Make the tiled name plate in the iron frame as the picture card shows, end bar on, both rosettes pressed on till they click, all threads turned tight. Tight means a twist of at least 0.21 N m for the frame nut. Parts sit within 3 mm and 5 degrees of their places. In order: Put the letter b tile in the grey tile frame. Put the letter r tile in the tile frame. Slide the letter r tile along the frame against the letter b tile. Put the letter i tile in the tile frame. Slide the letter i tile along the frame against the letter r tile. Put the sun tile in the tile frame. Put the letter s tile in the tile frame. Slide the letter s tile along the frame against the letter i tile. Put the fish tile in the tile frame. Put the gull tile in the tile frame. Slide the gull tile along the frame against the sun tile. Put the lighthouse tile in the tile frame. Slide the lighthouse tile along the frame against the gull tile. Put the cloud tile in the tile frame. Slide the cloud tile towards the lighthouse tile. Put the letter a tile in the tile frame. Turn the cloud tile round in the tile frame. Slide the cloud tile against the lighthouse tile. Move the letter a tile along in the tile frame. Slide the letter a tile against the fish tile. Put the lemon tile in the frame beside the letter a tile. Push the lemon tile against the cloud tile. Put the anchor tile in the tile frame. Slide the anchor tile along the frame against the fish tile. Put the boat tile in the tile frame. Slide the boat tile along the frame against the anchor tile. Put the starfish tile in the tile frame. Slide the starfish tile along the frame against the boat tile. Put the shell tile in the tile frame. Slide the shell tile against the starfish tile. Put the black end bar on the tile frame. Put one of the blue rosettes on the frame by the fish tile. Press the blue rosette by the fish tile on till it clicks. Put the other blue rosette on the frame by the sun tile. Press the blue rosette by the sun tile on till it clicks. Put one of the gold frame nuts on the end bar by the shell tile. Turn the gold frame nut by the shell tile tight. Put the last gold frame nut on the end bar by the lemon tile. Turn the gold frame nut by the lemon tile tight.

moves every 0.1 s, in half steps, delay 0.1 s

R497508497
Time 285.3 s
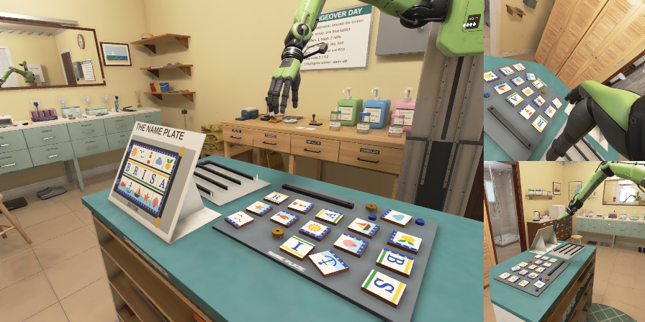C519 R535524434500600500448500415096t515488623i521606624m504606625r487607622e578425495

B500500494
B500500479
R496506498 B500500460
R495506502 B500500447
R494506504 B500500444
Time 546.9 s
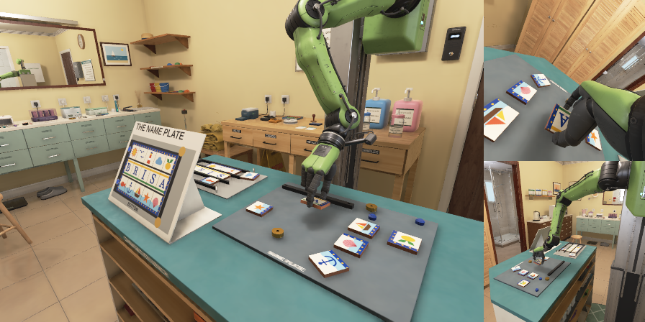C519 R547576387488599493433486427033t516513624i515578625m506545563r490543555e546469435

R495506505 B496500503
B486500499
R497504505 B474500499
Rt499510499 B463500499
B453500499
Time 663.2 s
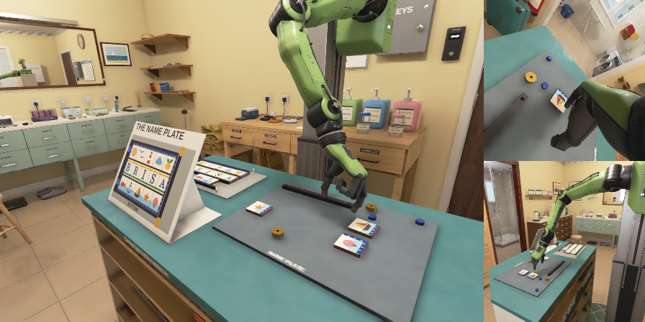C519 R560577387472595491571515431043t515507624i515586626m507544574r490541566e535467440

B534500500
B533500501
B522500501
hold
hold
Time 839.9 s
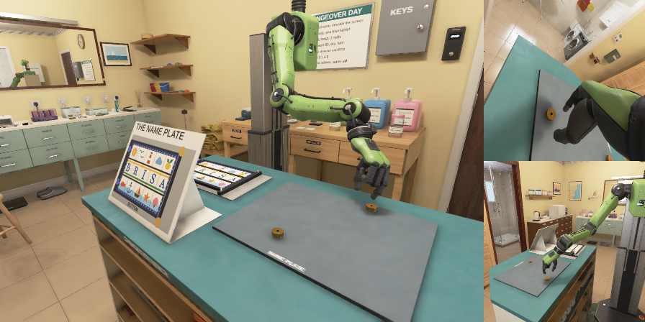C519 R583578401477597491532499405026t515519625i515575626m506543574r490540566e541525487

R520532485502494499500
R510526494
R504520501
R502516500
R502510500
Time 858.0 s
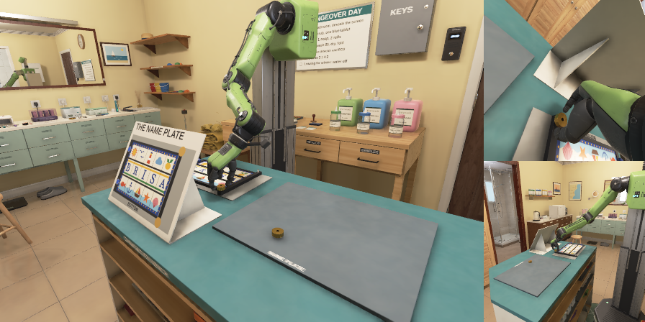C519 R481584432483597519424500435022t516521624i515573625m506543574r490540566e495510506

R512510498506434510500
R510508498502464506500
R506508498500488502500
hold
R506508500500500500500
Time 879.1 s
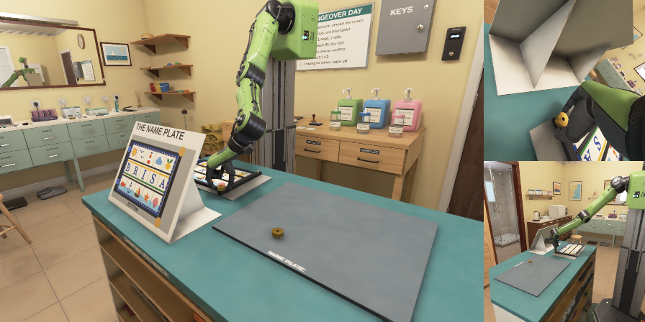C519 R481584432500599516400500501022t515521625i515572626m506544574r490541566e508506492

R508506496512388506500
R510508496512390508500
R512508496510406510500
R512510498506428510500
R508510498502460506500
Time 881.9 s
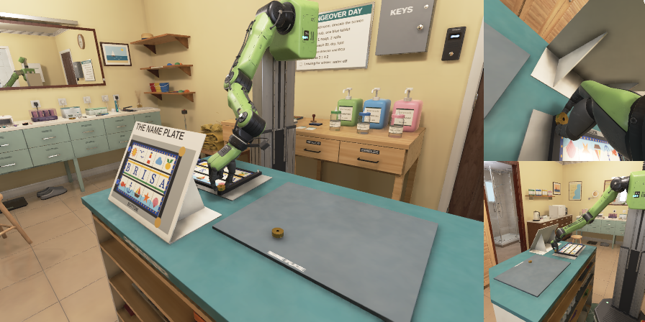C519 R481585432491598519409500458011t515528624i515565625m507544567r490541559e499510502

R498504500486598502500m500500497r500501498
R500504502480592504500
R502504506468592513500
R506504508461592523500t502513497m500501499r500501499
R506504506461576527500
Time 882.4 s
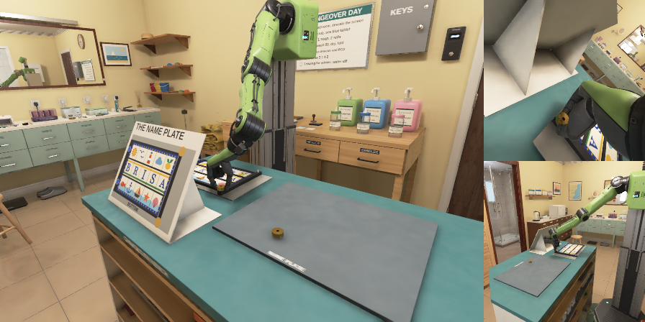C519 R481585432501600503410500544011t515529624i515565625m507544563r490542557e515500483

R506506504467556523500
R504506502480530514500
hold
hold
Ri502488497
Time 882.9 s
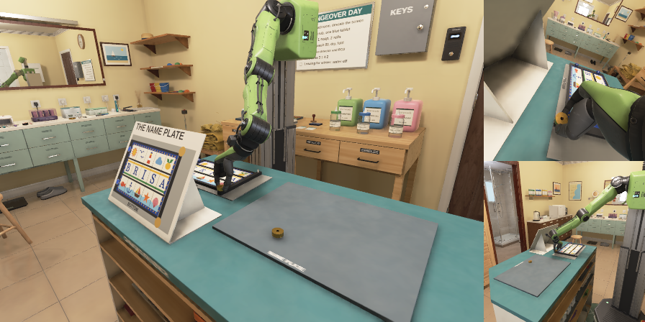C519 R482585433483597483436502577012t516528624i515565625m507545563r490543556e517501483

Rt500506499i501494499
Rt500499500i500501500
Rt500498500i500502500
Rt500497500i500503500
Rt500497500i500504500
Rt500495500i500505500m500499503r500499503
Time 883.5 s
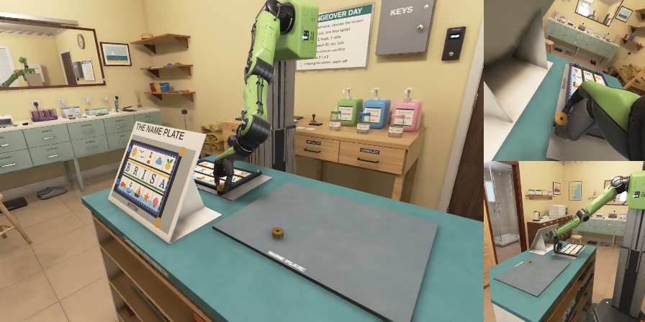C519 R482585433483597483436502577016t516525625i515568625m507545563r490543556e517501483

Rm500499506r500498506
Rr500497507
Rt499499500m500500506r500499506
Rm500500506r500500504
R498504494508488494500r500500503
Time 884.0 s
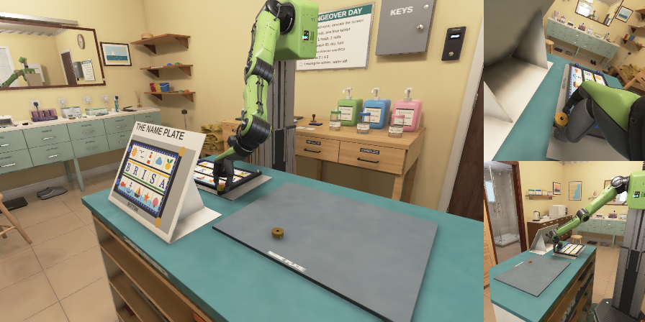C519 R482585433483597483436502577022t515521625i515572625m507544570r490540564e517501483

R496504492520468486500
R494504488533442477500
R494504488541420475500
R494504488540410479500
R498506490530410489500
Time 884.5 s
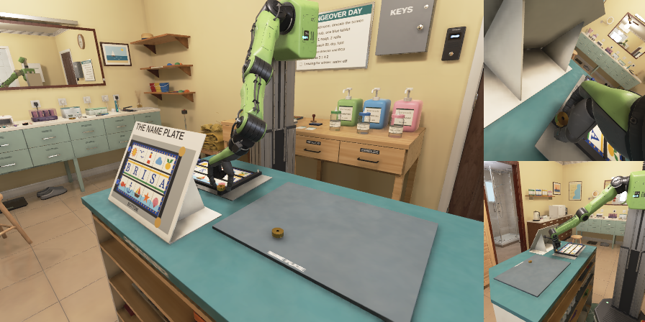C519 R482585433501600505409499541022t515521625i515572625m507544574r490540566e515500483

R502506492520408496500
R504506496514400500500
R506506496512392502500
R508506496512388506500
R510506496512390508500
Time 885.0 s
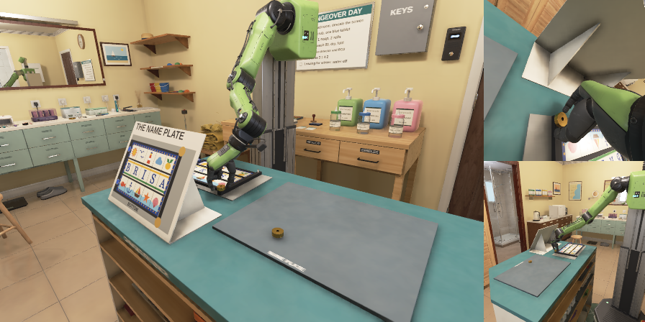C519 R481584433490598520411500454022t515521625i515572625m507544574r490540566e500510501

R512508496510406510500
R512510498506428510500
R510510498502460506500
R506508498500486502500
hold
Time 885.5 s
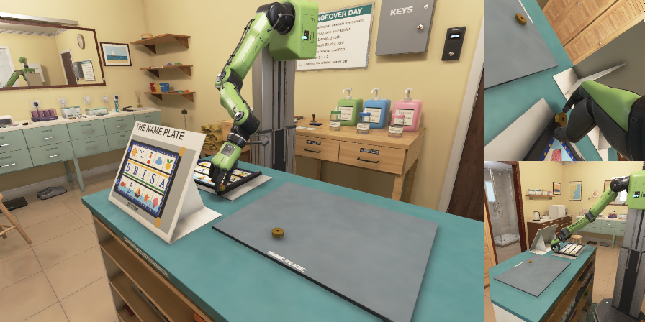C519 R482584432472595514456500410022t515521625i515572625m507544574r490540566e488509513

hold
Rt500506500i500495500
Rt500513500i500488500
hold
Rt500503499i500498499
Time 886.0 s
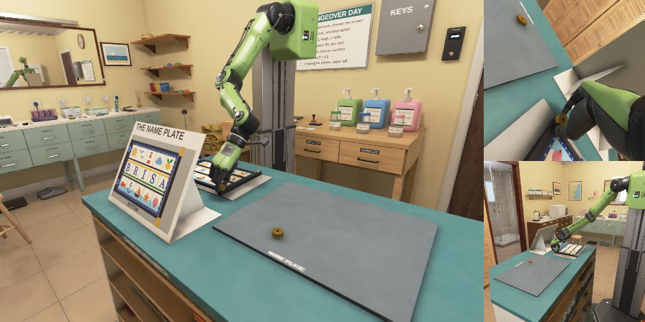C519 R482585432472595514456500410013t515527625i515566626m507544574r490540566e488509513

Rt501507497i501495498m500500499r500501498
Rt501511496i502490496m500500497r500500497
R504506500500506500500t501512497i502489497
R502504498498530496500t501514497i502488497m500500497r500500497
R500504498494558492500m500500497r500500497
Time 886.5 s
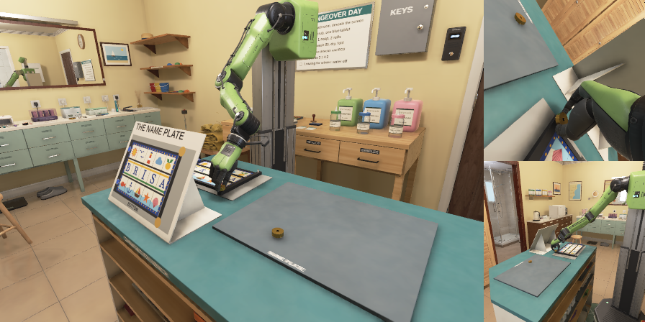C519 R482585432473595515452500412011t515528624i516565625m507544571r490540563e488509513

R498504498490586490500i501489497m500500497
R498504498488604490500m500500497r500500497
R498504498488612494500
R498504498488610498500m500500497r500501497
R498504500486604500500
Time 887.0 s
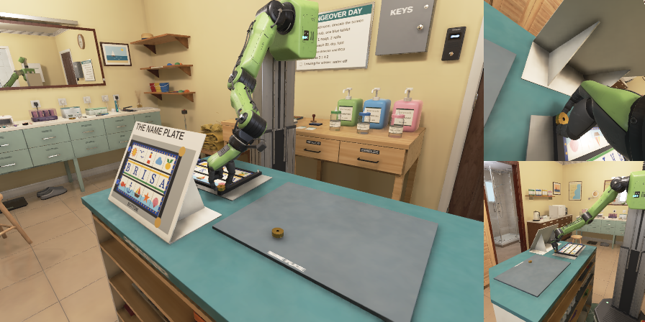C519 R482585432496598518403500477011t514529624i516565625m507544567r490540559e501510500

R498504502484594502500t503512497m500500497r500501498
R500504504474592509500
R504504506462592519500
R506506506459584525500t504512497m500501499r499501499
R506506506463568525500
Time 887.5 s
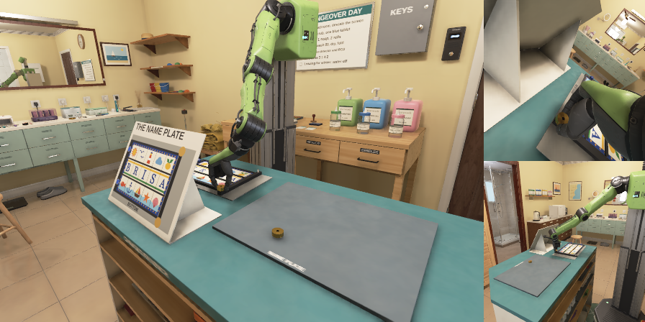C519 R482585433496600495418499558010t514529624i515565625m507544564r490542556e515500483

R504506504474544519500
hold
R500504498
hold
hold
Rt501509498i501492498
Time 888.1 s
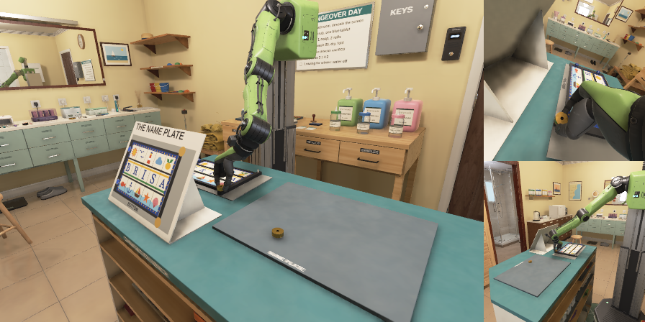C519 R482585433483597483436502577012t516528625i515565625m507545563r489542556e517501483

Rt500503499i500498499
Rt500499500i500501500
Rt500498500i500503500
Rt500497500i500504500
Rt500496500i500505500m500500501r500500501
Rt500495499m500499505r500499505
Ri500503501m500500506r501498506
Rm499500506r501498507
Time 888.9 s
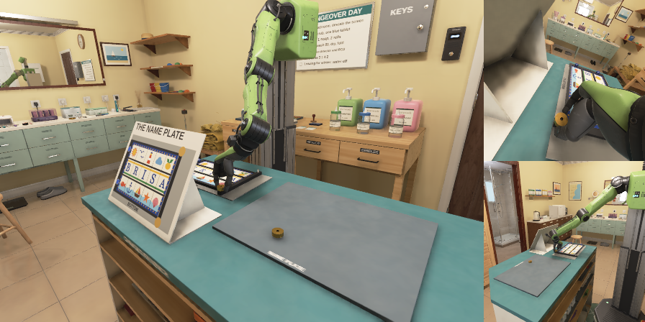C519 R482585433483597484436502577020t516523625i515570625m507545565r489542557e517501483

Rt499500500i500501500m499500506r500499505
R500506494502496498500r500500504
R498506492514478490500m500499504
R494504492528456481500m500500502
R494504490537432475500m500500501
